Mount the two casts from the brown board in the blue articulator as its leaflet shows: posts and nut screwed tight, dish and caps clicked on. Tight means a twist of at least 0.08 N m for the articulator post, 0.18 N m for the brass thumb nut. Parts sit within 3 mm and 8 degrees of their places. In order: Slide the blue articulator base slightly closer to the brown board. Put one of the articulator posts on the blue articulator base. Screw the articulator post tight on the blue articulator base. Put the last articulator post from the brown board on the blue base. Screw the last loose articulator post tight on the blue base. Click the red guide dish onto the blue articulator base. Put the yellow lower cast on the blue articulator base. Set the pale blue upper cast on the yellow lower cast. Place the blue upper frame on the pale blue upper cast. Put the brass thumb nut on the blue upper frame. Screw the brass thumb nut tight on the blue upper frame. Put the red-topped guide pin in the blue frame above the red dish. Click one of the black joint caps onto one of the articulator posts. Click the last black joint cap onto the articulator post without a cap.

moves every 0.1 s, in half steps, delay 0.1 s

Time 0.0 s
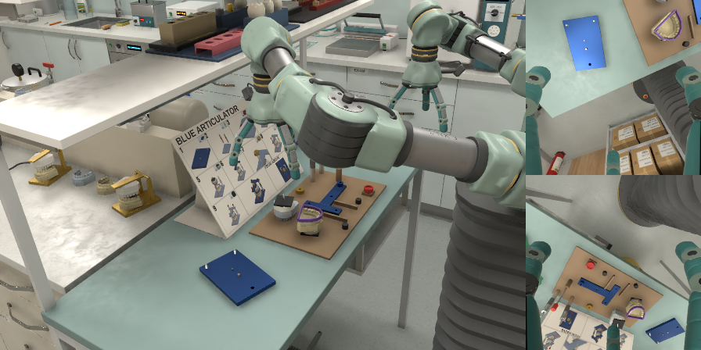C529 R587621538500600500451500413142t500418647i571541647m429541647e624583594 L495613474500600500549500587142t500582647i571459647m429459647e520570410

R502498499 L504498498
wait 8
R503498501500498500500t500501500i499500500m501500500 L503500501500498500500
R500504520500488500500t500509500i492496500m508496500 L509516507500488500500
R496512541500476500500t500512500i490494500m510494500 L518536516500476500500
R492520562500464500500t500511500i491494500m509494500 L528554525500464500500
R490524574501458502500t500507499i491495499m509495499 L533564532500458500500
R490524578501454502500t500506500i491495500m509495500 L534568534500454500500
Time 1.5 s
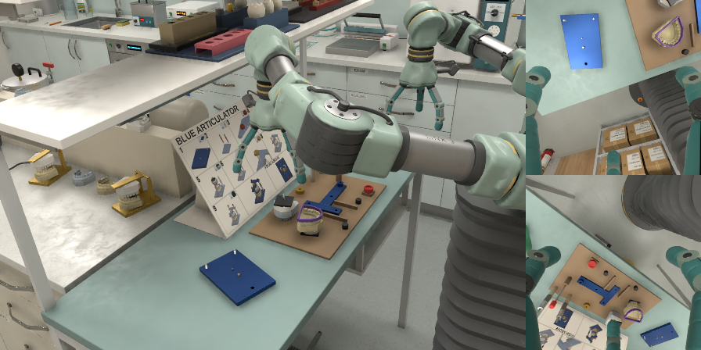C529 R586623544500600500462500408124t500430647i561535647m439535647e629583596 L497618477500600500538500593142t500582647i571459647m429459647e518574411

R488524579501454502500t500505500i491495500m509495500 L534570534500454500500
R487524577500452500500t500506500i490494500m510494500 L533570532500454500500
R487524577500454500500t500507500i490494500m510494500 L532570530501454502500
R489524576501454502500t500508500i490494500m510494500 L532570530500452500500
R489524576501454502500t500508500i490494500m510494500 L533570532500452500500
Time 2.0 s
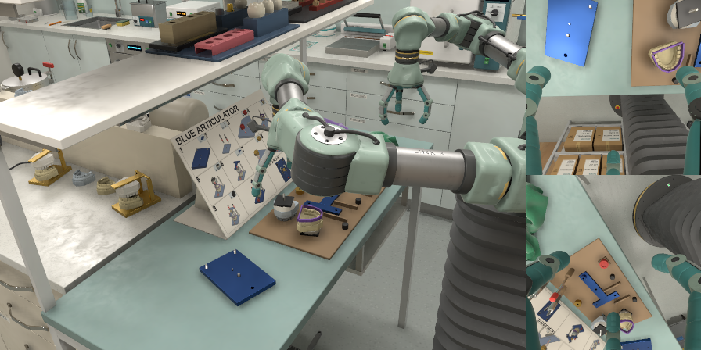C529 R583629562500600499496499400095t500440647i546527647m454527647e640584600 L504634484500600499504501600142t500582647i571459647m429459647e516586416

R490524578503452501500t500508500i490494500m510494500 L533570532500454500500
R489524576503454501500t500508500i490494500m510494500e512502502 L530568531501456502500e499568533
R488522570503458501500t500509500i489494500m511494500 L529562527501458502500
R492518558500464500500t500512500i489494500m511494500 L525552522502464499500
R495510535500476500500t500512500i489494500m511494500 L516532513502476499500
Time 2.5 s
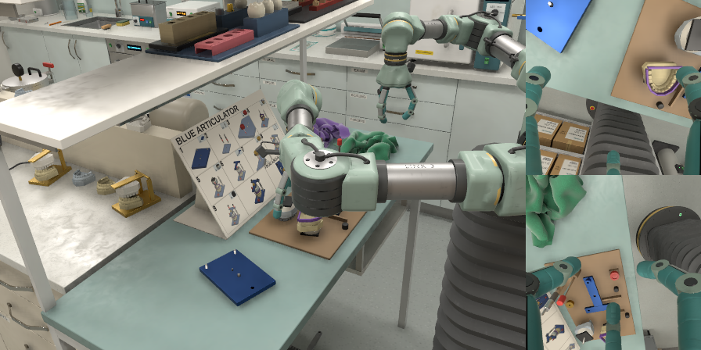C529 R580635579500600500531500405064t500453647i531518647m469518647e647585601 L510650492499600499469500595142t500582647i571459647m429459647e515600422

R499502513t500512500i495497500m505497500 L509514505
R500498500t500512500i496498500m504498500
Rt500507500i498499499m502499499
Rt500507497i488493495m512493495
Rt500503500i499499500m501499500
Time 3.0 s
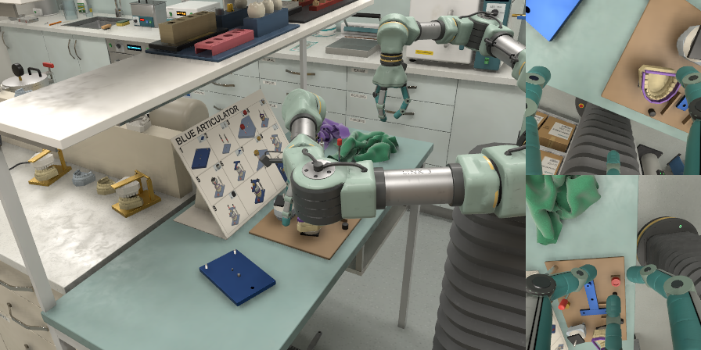C529 R579637584500600499541499409037t500471647i522513647m478513647e647586601 L512654494500600500459500591142t500582647i571459647m429459647e515604424

Rt500507498i494496497m506496497
R502496495t500514495i485492492m514491492 L500496496
R501494493t500501500i501500500m499500500
Rt500496503i509505504m491505504 L501496493
L502496495
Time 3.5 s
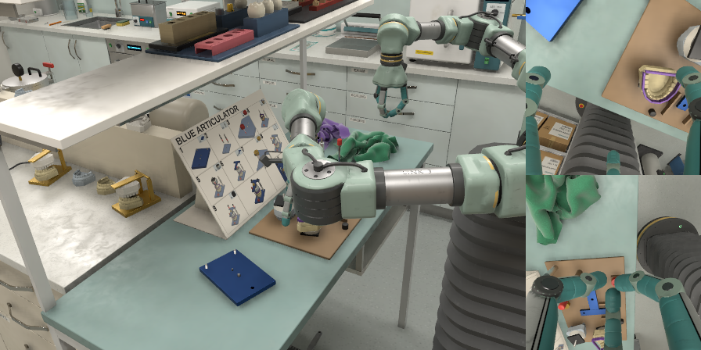C529 R579637584500600499541499409009t500483643i509505641m491505641e647586601 L512654494500600500459500591142t500582647i571459647m429459647e515604424

hold
Rm498502501
hold
B501503500
B505510499
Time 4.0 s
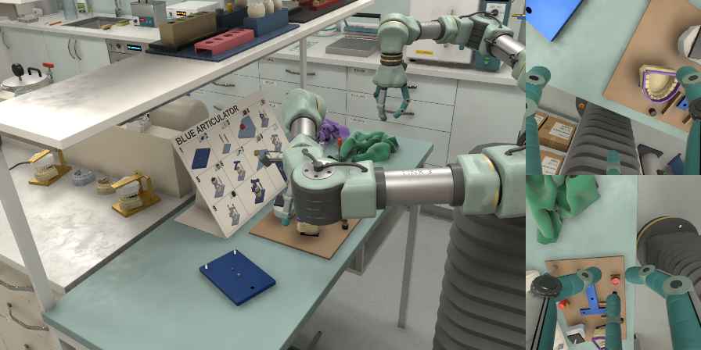C529 R579637584500600499541499409032t500476647i521512646m479512647e647585601 L512654493500600500459500591142t500582647i571459647m429459647e515604423

B511521497
B517533495
B522543494
B526551493
B529557492
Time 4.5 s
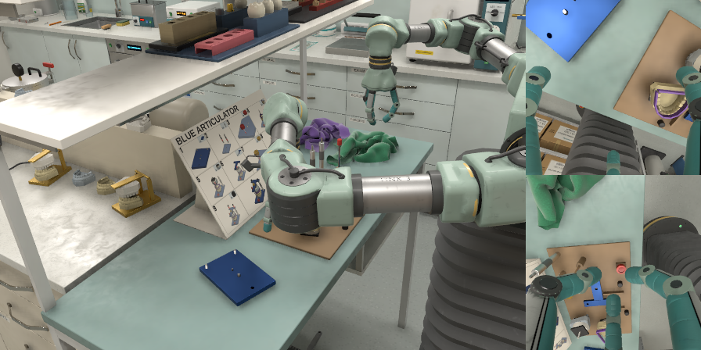C529 R567637576500600499539499408032t500476647i521512646m479512647e637585594 L499654486500600500460500592142t500582647i571459647m429459647e504604417

B531561492
B532562492
B531561492
B529557492
B526551493
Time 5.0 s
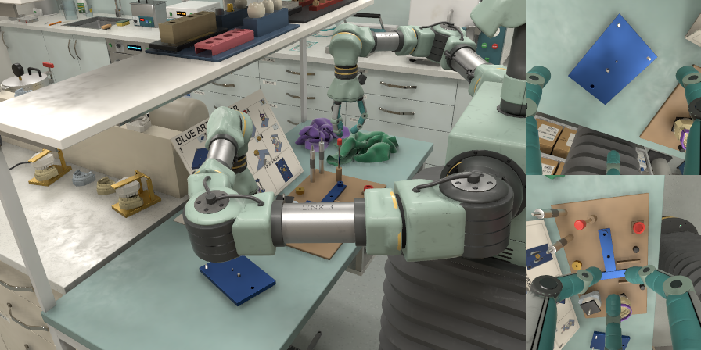C529 R542637559500600499537499407032t500476647i521512646m479512647e613585575 L471654471500600500463500593142t500582647i571459647m429459647e474604403

B522543494
B517533495
B511522497
B505510499
hold
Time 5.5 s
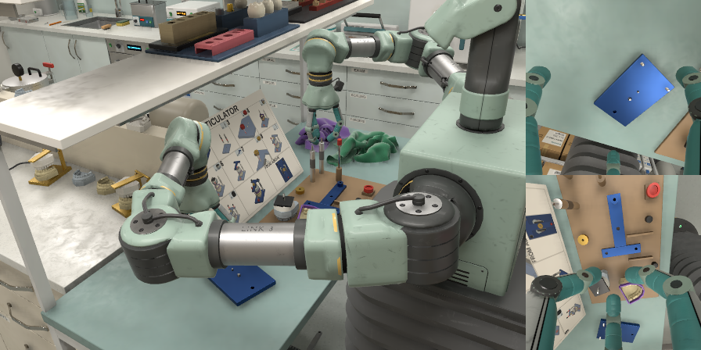C529 R526637549501600500535500406032t500476647i521512646m479512647e597585564 L454654463500600500465500594142t500582647i571459647m429459647e455604394

hold
hold
hold
hold
hold
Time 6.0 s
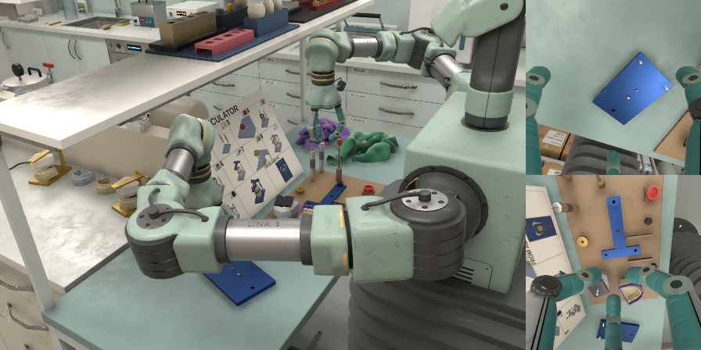C529 R528637550500600499535499406032t500476647i521512646m479512647e596585563 L455654464500600500465500594142t500582647i571459647m429459647e454604393

hold
hold
hold
hold
hold
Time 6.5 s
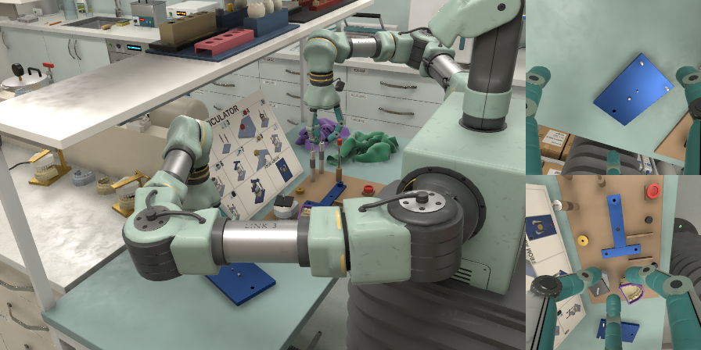C529 R528637550500600499535499406032t500476647i521512646m479512647e596585563 L455654464500600500465500594142t500582647i571459647m429459647e454604393

E499500
E484502
E459506
E434509
E426510
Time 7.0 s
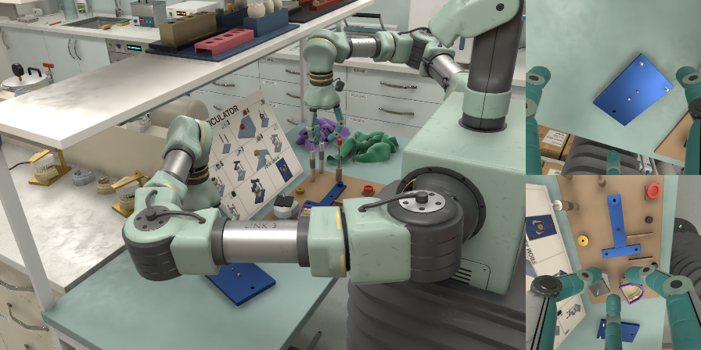C529 R527637550500600499535499406032t500476647i521512646m479512647e596585563 L455654464500600500465500594142t500582647i571459647m429459647e454604393

E443508
hold
hold
hold
hold
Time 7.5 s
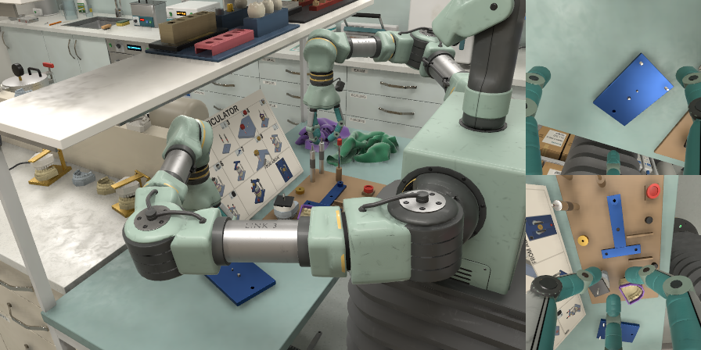C529 R527637550500600499535499406032t500476647i521512646m479512647e596585563 L455654464500600500465500594142t500582647i571459647m429459647e454604393

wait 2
L510514504500494500500
L521532513500486500500
L537558529500476500500
L546574539500470500500
L551586546500466500500
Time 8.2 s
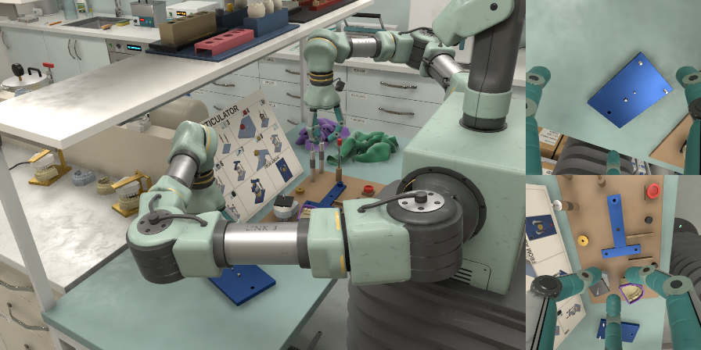C529 R527637550500600499535499406032t500476647i521512646m479512647e596585563 L458659466500600500458500591142t500582647i571459647m429459647e455608396

L549586544500466500500
L537572534500474500500
L524554519500482500500
L508530506
L504512499
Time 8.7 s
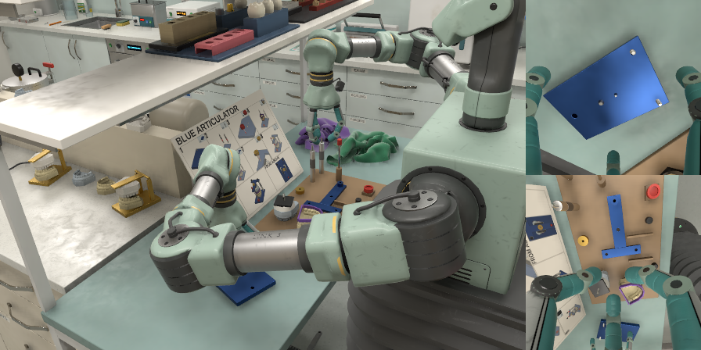C529 R527637550500600499535499406032t500476647i521512646m479512647e596585563 L467677475500600499439501579142t500582647i571459647m429459647e459621405

hold
hold
hold
L501510499
L501522499
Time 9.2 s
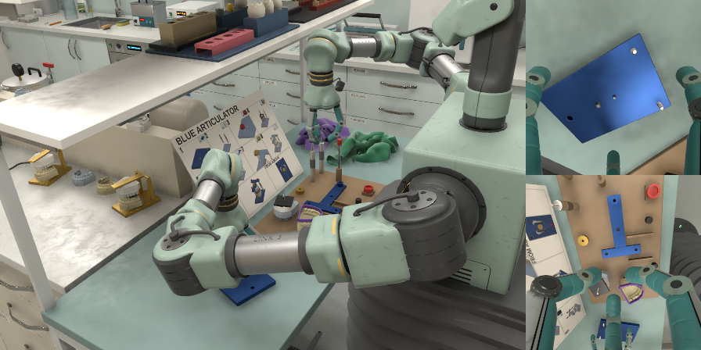C529 R527637550500600499535499406032t500476647i521512646m479512647e596585563 L467678475500600500438500579142t500582647i571459647m429459647e460623405

L501536499
L500538497503500500500
L500532497
L501524496
hold
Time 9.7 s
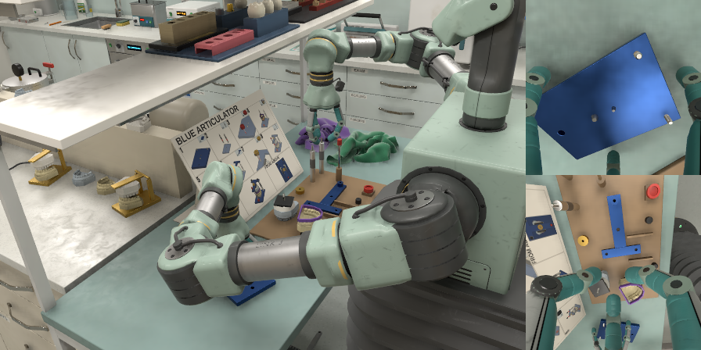C529 R527637550500600499535499406032t500476647i521512646m479512647e596585563 L467685475500600500438500579142t500582647i571459647m429459647e461627405

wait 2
L501498499t500496500i496502500m504502500
Lt500495500
Lt500495500i496502500m504502500
L500498497t500496500i496502500m504502500
Lt500497500i496502500m504502500
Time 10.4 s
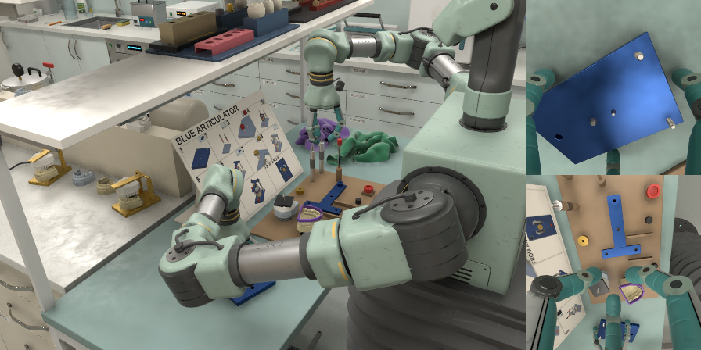C529 R527637550500600499535499406032t500476647i521512646m479512647e596585563 L467687476500600500438500579136t500576647i566462647m434462647e461628405

Lt500497500i497502500m503502500
Lt500499500i500501500m500501500
Lt500493502i489506502m510506502
Lt500483502i476514502m524514502
Lt500476502i467519501m532518501
L503498497500498500500t500486502i477512502m522511502
L516498493500488500500t500494501i487506502m512505502e500498503
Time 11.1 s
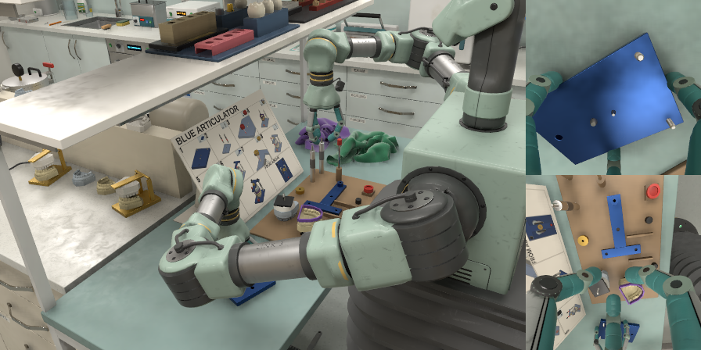C529 R527637550500600499535499406032t500476647i521512646m479512647e596585563 L467687476500600500438500579122t500569648i561466647m440467648e461628405

L528498489500476500500t500497500i491503501m508503501e499496501
L541498488500464500500t500498500i492500501m504501500
L547498488500460500500t500499500i494499501m501500500e501502501
L547498488500460500500t500499500i495498501m500499500e501502504
L543498489500466500500t501500500i495497501m499499500
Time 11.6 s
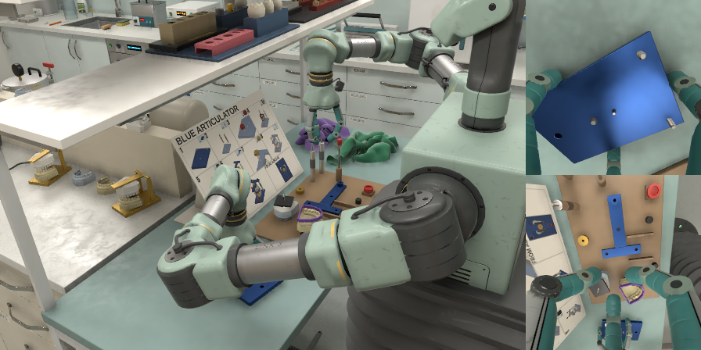C529 R527637550500600499535499406032t500476647i521512646m479512647e596585563 L472687474500600501425499566125t500572647i563467647m441467647e461628404

L530498490499476499500i496497501m499498500
Lt501500500i497497500m498499499
Lm498499499
Lm500499500
hold
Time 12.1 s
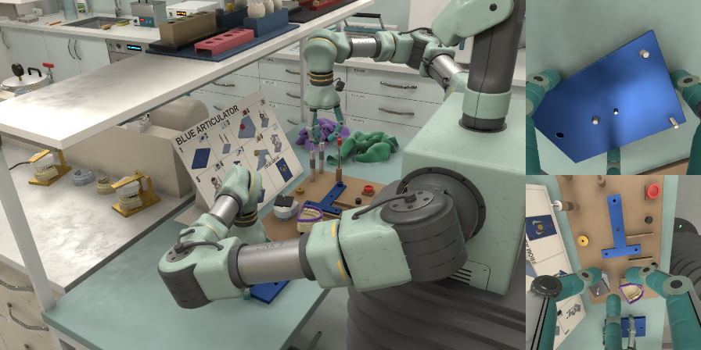C529 R527637550500600499535499406032t500476647i521512646m479512647e596585563 L477687473500600500416500554130t500575646i564465647m438465647e461628404

R501500499500498500500
R503510511500488500500 Lt500499500i499500500m500501500
R504522527500474500500 Lt500501500i501500500m499500500
R503530542500462500500 Lt500502500i502499500m497499500
R501532552501456501500 Lt500503500i503498500m496498499
R495532558501454501500 Lt500504500i504497500m496498500
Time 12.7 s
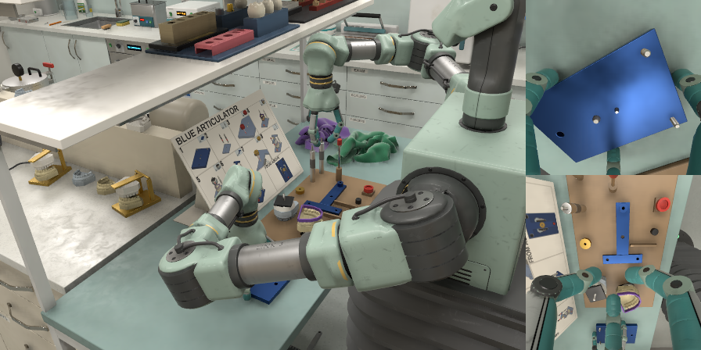C529 R528641555500600499550499413032t500476647i521512646m479512647e597587563 L478687473500600500415500553134t500577646i566464646m437464647e461628404

R492530561501452501500 L500494497m495497499
R490528561501452501500 L500476497t500501500i501498500m496498500
R488526562501452501500 L501458496501498501500t500499500
R490526561503454500500 L502446487506488497500
R490524561503454500500 L504450479510474496500
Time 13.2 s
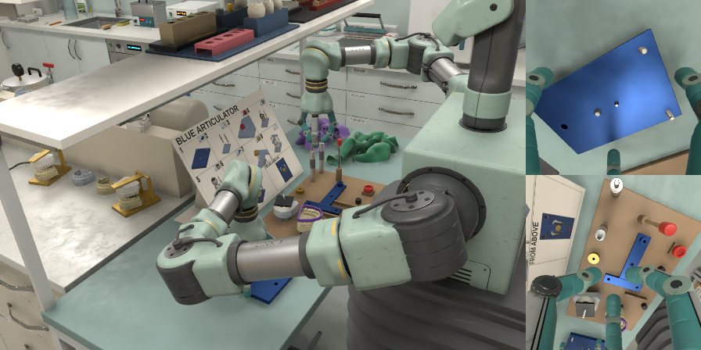C529 R526648569500600499577500437032t500476647i521512646m479512647e597589564 L478683473500600500415500553142t500580646i569461646m431461647e461627404

R490522555501458501500 L502462470514464492500
R490518544501464501500 L504474468516458490500
R493510527501476501500 L503482466516458487500
L504484468514458486500
L504484468514458486500
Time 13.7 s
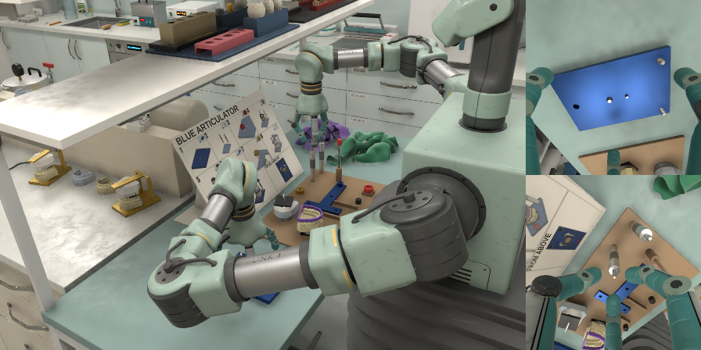C529 R523653580500600500592500460032t500476647i521512646m479512647e593590563 L478676467505599512404502527142t500579646i569461646m431461647e459628394

L504484468513458485500
L503484466513458485500t500499501
L503486466511458483500
L504486468511458483500
L504486468511458480500
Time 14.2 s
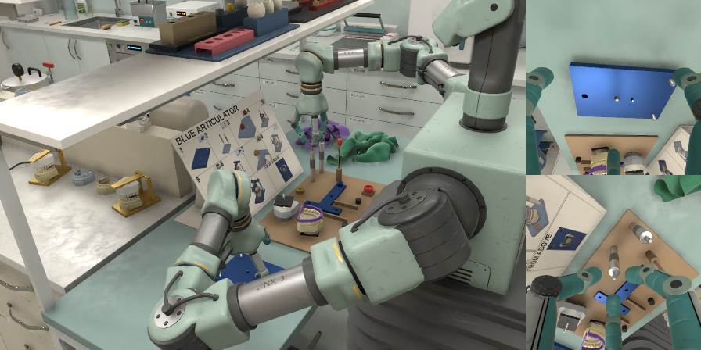C529 R523653580500600500592500460032t500476647i521512646m479512647e593590563 L479673461511596524401512495142t500579647i569461646m431461647e461635381

L504484468511460480500
L503484466510460479500
L503484466510460479500
L504486468510460476500
L504486468509462475500
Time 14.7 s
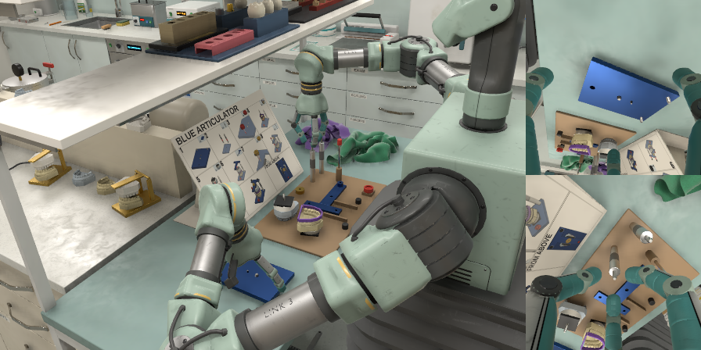C529 R523653580500600500592500460032t500476647i521512646m479512647e593590563 L480670455516592536410529467142t500578647i569461646m431461647e465642370

L504486468509462475500
L504486468509462475500e533534459
L504486468507462473500
L504486468509464472500
L504484468507464470500
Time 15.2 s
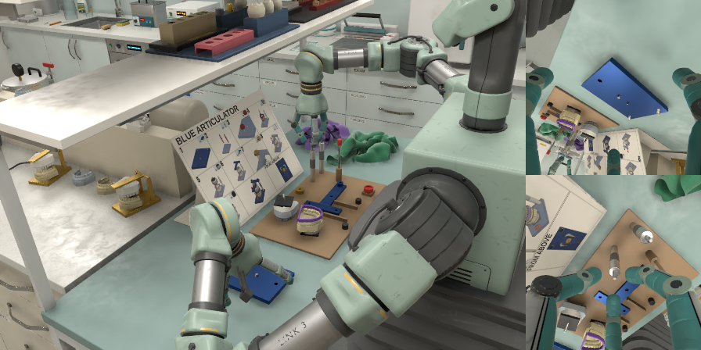C529 R523653580500600500592500460032t500476647i521512646m479512647e592590563 L481667448521585548431548445142t500578647i569461646m431461647e472649359

L504486468507466470500
L506486469506466469500
L504486468506468469500
L504486470504470470500
L503490480503480480500
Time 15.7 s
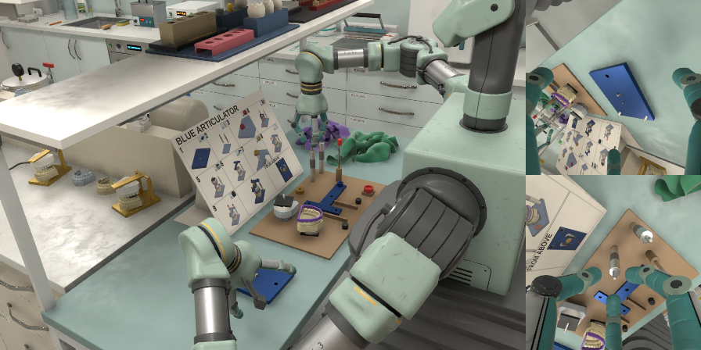C529 R523653580500600500592500460032t500476647i521512646m479512647e592590563 L482664442526577558460564434142t500578647i569461646m431461647e480655350

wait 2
L501498499
hold
R503500497 Lt500496500i495502501m504502500
R503514497 Lt500489500i489506501m511505500
R504530496 Lt500489500i489506500m510505500
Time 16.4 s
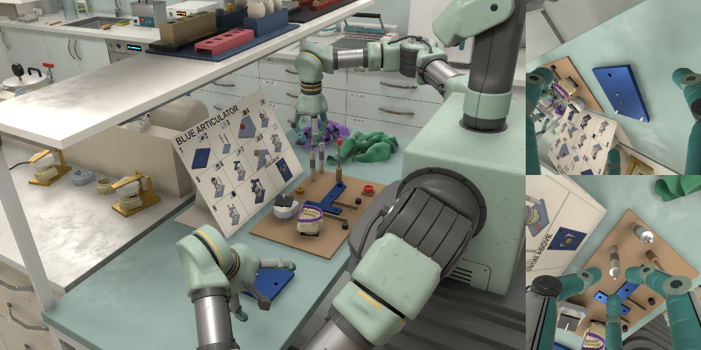C529 R523653580500600500592500460032t500476647i521512646m479512647e592590563 L482663440527575561469566432140t500577647i568461646m432462647e483657347

R504546496 Lt500492499i491505499m510505499
R503552497 Lt500495500i491505500m509506500
R501546499 Lt500496500i490506500m510506500
R501534499500500500500 Lt500494500i489506500m511506500
R501516499 Lt500493500i490506500m510506500
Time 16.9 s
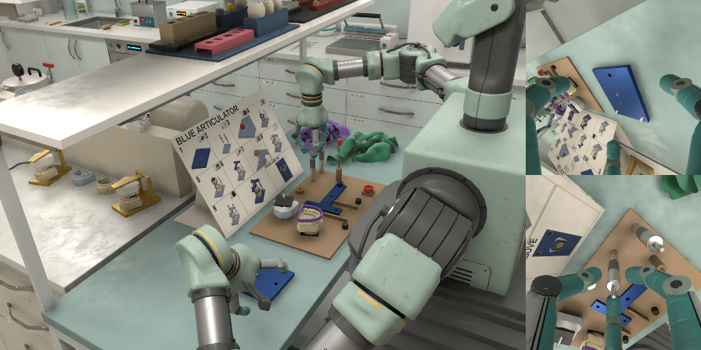C529 R524663580500600500592500460032t500476647i521512646m479512647e592595564 L482663440527575561469566432106t500564647i551470647m449471647e483657347

Lt500492500i490506500m510506500
Lt500491500i490506500m510506500
Lt500491500i490506500m510506500
Lt500491500i489506500m511506500
Lt500489500i489506500m511506500
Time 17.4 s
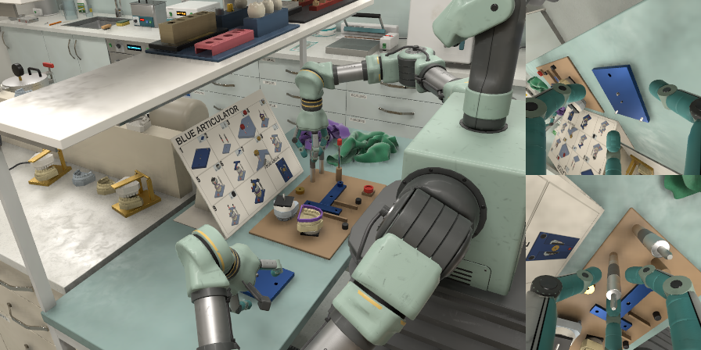C529 R524665580500600500592500460032t500476647i521512646m479512647e592596564 L482663440527575561469566432077t500553647i537479647m463479647e483657347

Lt500488500i489506500m511506500
Lt500488500i489506500m511506500
L503498500t500487500i489506500m511506500
Lt500487500i489506500m511506500
Lt500487500i495503500m505503500
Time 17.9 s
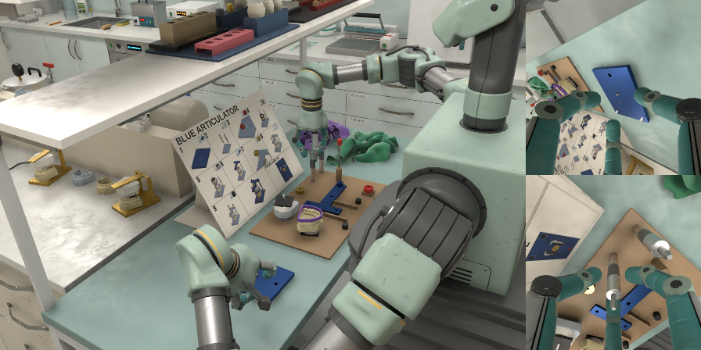C529 R524665580500600500592500460032t500476647i521512646m479512647e592596564 L482663440527575561469566432037t500533647i520488647m480488647e483657347

Lt500487499i495503499m505503499
Lt500496499i495503498m505503498
Lt500490495i483510491m517510491
Lt500498499i498502499m502501499
Rt500509500i493496500m507496500 Lt500489496i490506494m510506494
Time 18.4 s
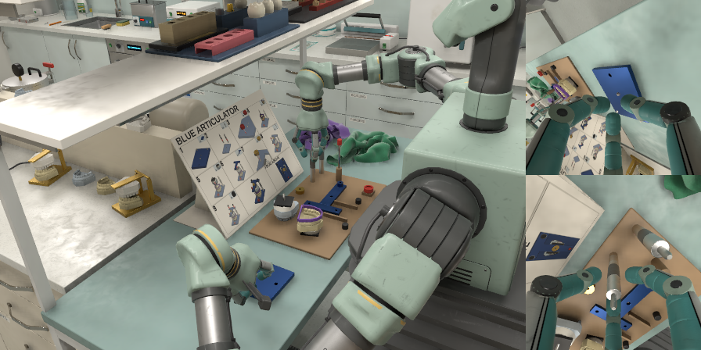C529 R524665580500600500592500460032t500476647i521512646m479512647e592596564 L482663440527575561469566432008t500517645i508495644m492495644e483657348

Rt500504499i496498499m504498499 Lt500501503i506496503m494496503
Rt500513494i484491492m516491492 Lt500503502i503497502m497498502
Rt500505500i496498500m504497500 Lt500495497i492504495m508504495
Rt500502502m501499502 Lt500500501i503498502m497498502
Rt500503498i494497497m506497497
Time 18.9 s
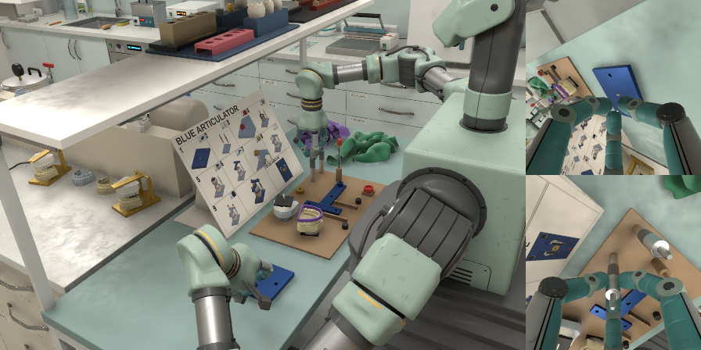C529 R524665580500600500592500460012t500485644i512507644m488507644e592596564 L482663440527575561469566432007t500514646i509495645m491495645e483657348

Rt500514490i480488485m520488485 Lm495496503
Rt500522484i472484475m528484475
R501486499t500522485i472484477m528485476 L504502504i501499500
R503466497i473485478m527485477 L510512516
R502448487500496500500m527485478 L517522531
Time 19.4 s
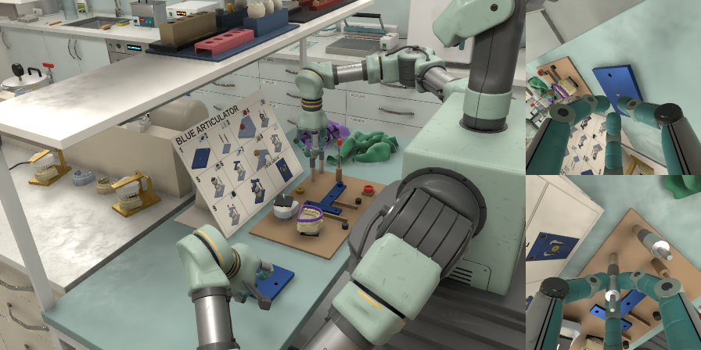C529 R524665580500600500592500460009t500487644i511506643m489506643e592596564 L482663441527575561469566432011t500514647i512494647m488494647e483657348

R502442467500490500500t500521487 L522530543
R493444436500480500500 L525536548
R481452407500472500500 L525538548
R466460382500464500500 L522538540
R456466372500462500500 L515538527
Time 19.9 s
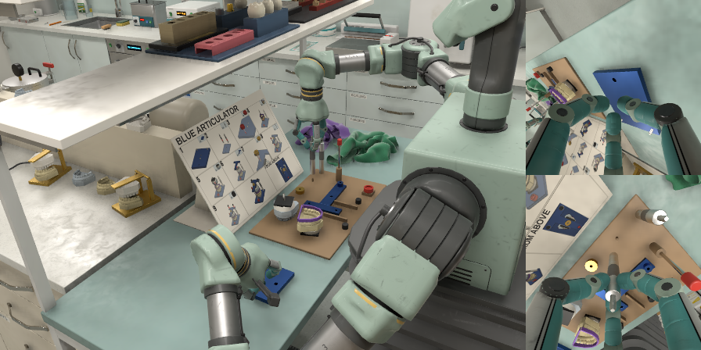C529 R523655574500600500594500467009t500487644i511506643m489506643e593591563 L486670449527575561469566432012t500514647i512493646m488494647e485662355

R451470371499460499500 L508536514
R451470371499462499500 L503532506
R451472371499462499500 L503524500
R451474371500462500500
R447478372500460500500
